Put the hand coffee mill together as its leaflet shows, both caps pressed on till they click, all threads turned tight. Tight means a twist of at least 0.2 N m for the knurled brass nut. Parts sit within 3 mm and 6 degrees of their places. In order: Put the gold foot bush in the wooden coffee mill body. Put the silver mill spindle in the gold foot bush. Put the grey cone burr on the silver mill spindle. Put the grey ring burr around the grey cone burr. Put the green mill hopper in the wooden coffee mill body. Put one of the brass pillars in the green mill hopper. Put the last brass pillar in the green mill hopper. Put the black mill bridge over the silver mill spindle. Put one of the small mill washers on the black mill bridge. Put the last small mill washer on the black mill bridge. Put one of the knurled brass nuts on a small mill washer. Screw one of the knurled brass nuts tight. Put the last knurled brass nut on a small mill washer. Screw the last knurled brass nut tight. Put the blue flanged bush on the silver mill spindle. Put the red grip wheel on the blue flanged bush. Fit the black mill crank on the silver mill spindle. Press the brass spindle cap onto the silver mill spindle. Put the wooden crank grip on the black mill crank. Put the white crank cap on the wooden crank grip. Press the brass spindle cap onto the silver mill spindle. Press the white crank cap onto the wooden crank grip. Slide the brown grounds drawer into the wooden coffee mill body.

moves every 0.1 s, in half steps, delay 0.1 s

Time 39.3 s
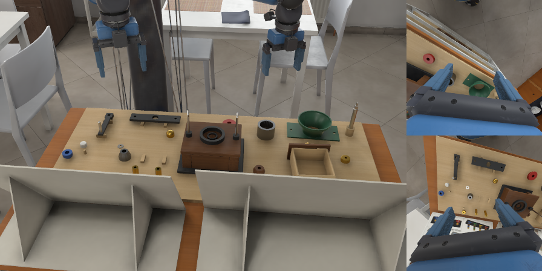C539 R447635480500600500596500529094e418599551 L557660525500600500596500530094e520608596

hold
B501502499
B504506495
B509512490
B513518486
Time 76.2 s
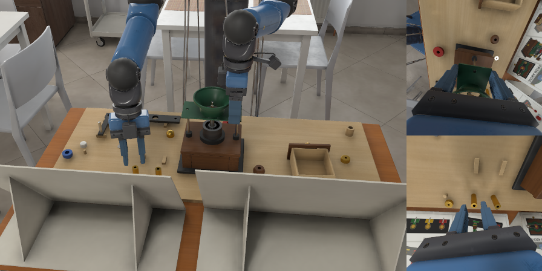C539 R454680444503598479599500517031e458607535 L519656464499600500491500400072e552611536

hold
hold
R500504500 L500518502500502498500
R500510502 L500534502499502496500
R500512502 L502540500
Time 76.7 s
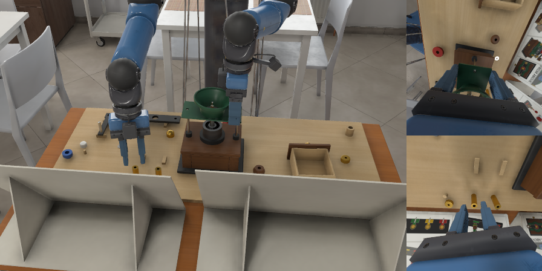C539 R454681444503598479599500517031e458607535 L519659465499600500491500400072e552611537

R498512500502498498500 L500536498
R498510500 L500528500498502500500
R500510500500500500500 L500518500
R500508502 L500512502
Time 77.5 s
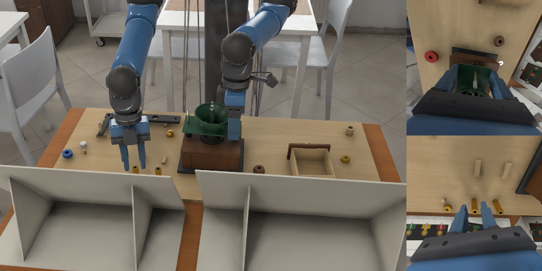C539 R454685444504598480598500518031e458606533 L519670465501600499490500401072e552612537

R500506502500500500469 L500524502500500500511
R500504502 L500514500
hold
hold
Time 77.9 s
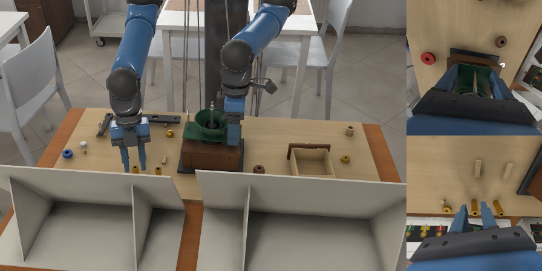C539 R454686445504598480598500518024e458606533 L519674465501600500490500401083e552612537

hold
hold
R500494500 L500494500
R502472502500494500500 L500474500
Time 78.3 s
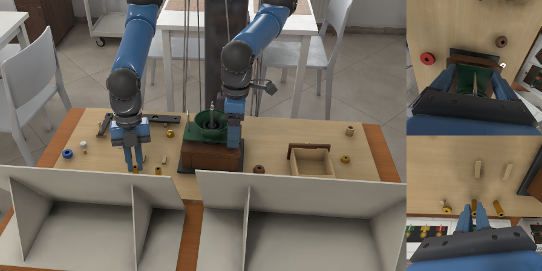C539 R454686445504598480598500518014e458606533 L519674465501600499490500401083e552612537

R507446507500484500500 L500450500
R523420516502464502500 L502436502500498500500
R537404528505446503500 L511432502500494500500
R545404537505438503500 L541436503496484501500
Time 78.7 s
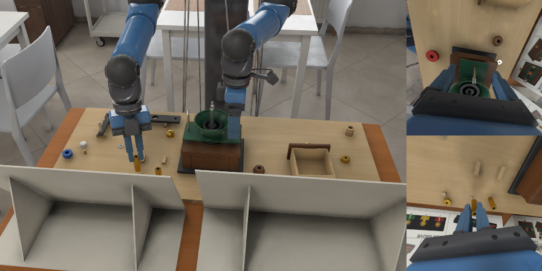C539 R458672447507598482593500537014e459609538 L519663464501600499491499400083e553612537

R550414540504434501500 L573442501494474501460
R554420539504434499500 L602452500492464501460
R558426539504434499500 L616462500490456502460
R562434542502432498500 L622472503489448504500
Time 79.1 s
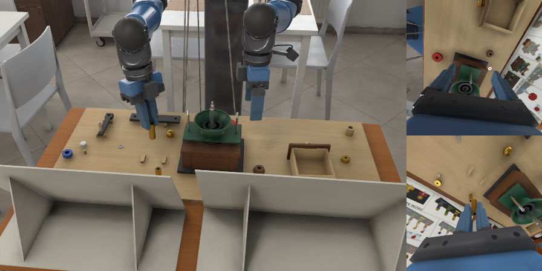C539 R467656454512599488569500572014e461610541 L533652465500600495509495401083e558614541

R566440543499432496500 L624476502487442504463
R567456545499440494500 L618484502485444505500
R562474542499450496500 L604492500487448506500
R543502527499464496500 L571504500491464506500
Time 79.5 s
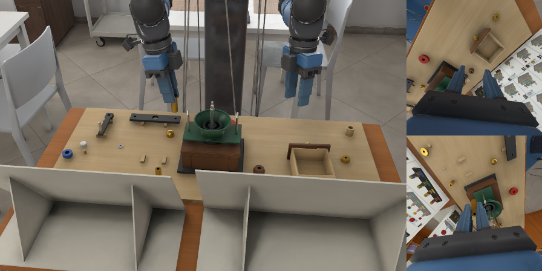C539 R483643465519598496523500597014e465612543 L563647465500599483552486416043e568617550

R521522513500480498500 L538514499494480503500
R507518503500492498500 L514512500
hold
hold
